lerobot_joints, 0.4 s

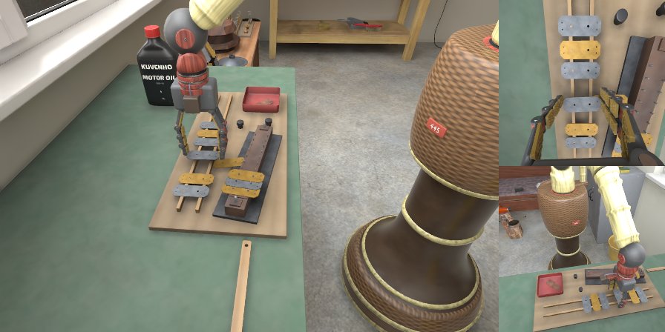R joints 8 57 21 52 0 49 -80, 787 -108 49, 0 0 -100, -95 32 0, 79. Torso joints 324. Camera 824 507 504, -18 -74 -65, -97 26 -2
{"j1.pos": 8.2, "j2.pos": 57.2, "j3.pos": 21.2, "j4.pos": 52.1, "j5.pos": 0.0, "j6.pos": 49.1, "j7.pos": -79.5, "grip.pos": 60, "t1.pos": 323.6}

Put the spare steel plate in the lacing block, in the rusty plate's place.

{"j1.pos": 5.2, "j2.pos": 44.6, "j3.pos": 26.7, "j4.pos": 64.3, "j5.pos": 2.2, "j6.pos": 43.6, "j7.pos": -72.6, "grip.pos": 57, "t1.pos": 323.7}
